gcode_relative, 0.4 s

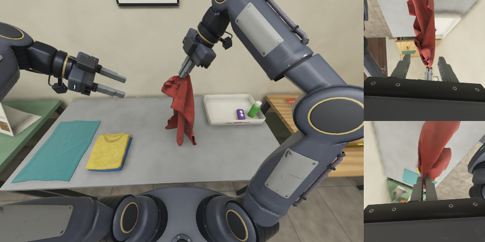R 462 -3 484, 8 49 -87, -87 -39 -30, 5. L 394 202 475, 25 -75 -61, 97 16 19, 56. Base. Head 0 50. Camera 49 1 709, 64 0 -77, 0 -100 0

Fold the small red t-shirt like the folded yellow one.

T1 G91 G1 X-1.4 Y0.8 Z0.4 A0.7 B3.1 C-5.8 S3.3
T2 G91 G1 X0.1 Y-7.0 Z2.4 A-2.8 B2.5 C3.2 S55.9
